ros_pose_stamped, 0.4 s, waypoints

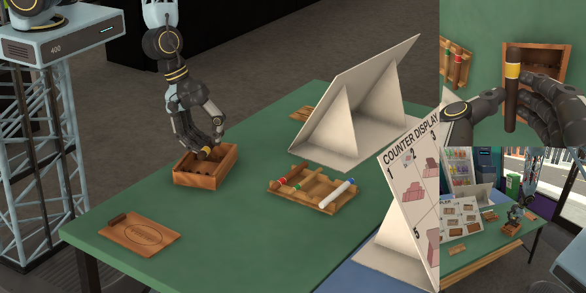R 653 -6 99, 38 10 -92, -89 -23 -39, 15, tips 0 -22 176, 30 16 178, 0 17 178, -30 17 178. Base. Camera 1597 -1249 893, -52 72 -46, 82 57 -4
pose: {position: {x: 0.6533, y: -0.0060, z: 0.0991}, orientation: {x: -0.774, y: 0.601, z: -0.122, w: 0.159}}
gripper: {position: 0.0151}
thumb: {thumb_x: 0.0000, thumb_y: -0.0218, thumb_z: 0.1757}
index: {index_x: 0.0303, index_y: 0.0163, index_z: 0.1782}
middle: {middle_x: 0.0000, middle_y: 0.0166, middle_z: 0.1783}
ring: {ring_x: -0.0303, ring_y: 0.0167, ring_z: 0.1780}
base: {forward: 0.0000, left: 0.0000, turn_left: 0.000}

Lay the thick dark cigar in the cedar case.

pose: {position: {x: 0.6528, y: -0.0050, z: 0.0900}, orientation: {x: -0.777, y: 0.597, z: -0.121, w: 0.159}}
gripper: {position: 0.0003}
thumb: {thumb_x: 0.0000, thumb_y: -0.0049, thumb_z: 0.1690}
index: {index_x: 0.0303, index_y: 0.0069, index_z: 0.1750}
middle: {middle_x: 0.0000, middle_y: 0.0071, middle_z: 0.1746}
ring: {ring_x: -0.0303, ring_y: 0.0087, ring_z: 0.1753}
